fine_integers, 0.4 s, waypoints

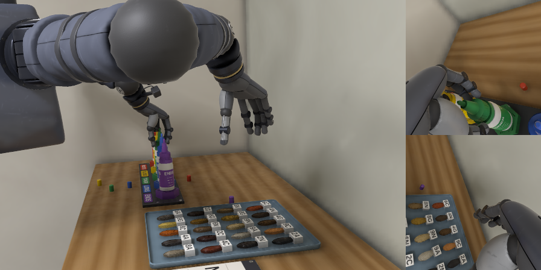R 406 -314 238, 0 0 -100, 95 30 0, 96, tips 15 -12 123, 21 106 124, 4 106 125, -13 107 122, -28 104 102. L 534 208 135, 0 -1 -100, -97 -23 0, 38, tips 15 -20 125, 24 -73 125, 6 -73 126, -10 -40 66, -22 -39 59. Base. Camera -173 -949 395, 60 78 -18, 79 -61 -5
40596,-31416,23782,18611,25269,15,9600,1495,-1205,12306,2111,10565,12424,395,10633,12532,-1254,10669,12162,-2815,10436,10223,53390,20773,13520,24607,-19444,55,3779,1498,-2032,12469,2421,-7299,12542,617,-7322,12586,-979,-4014,6599,-2154,-3911,5946,0,0,0

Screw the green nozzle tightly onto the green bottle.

40626,-31490,23702,18620,25280,21,9600,1492,-1200,12307,2113,10562,12425,393,10631,12533,-1256,10666,12164,-2816,10434,10224,53494,20696,13539,29948,-9466,-35,3832,1514,-1970,12469,2420,-7304,12540,614,-7374,12581,-983,-4006,6600,-2140,-3892,5923,1,0,-1
